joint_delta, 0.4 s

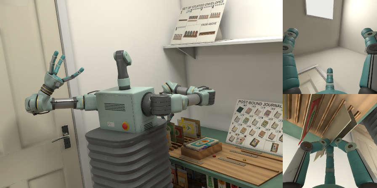R joints 84 12 -81 104 -132 104 72, 448 65 184, 8 23 -97, -97 24 -3, 0, tips 0 -8 146, 5 4 146, -5 3 145. L joints 83 142 82 105 -82 86 -95, -262 81 680, 53 -39 75, 43 -64 -64, 142, tips 0 82 147, 71 -41 147, -71 -41 147. Torso joints 402. Base. Camera -1237 -1199 756, 74 64 -17, 64 -76 -11

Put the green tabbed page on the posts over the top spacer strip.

R451692680687570422522525t500521486i474484477m526484478 B500500500
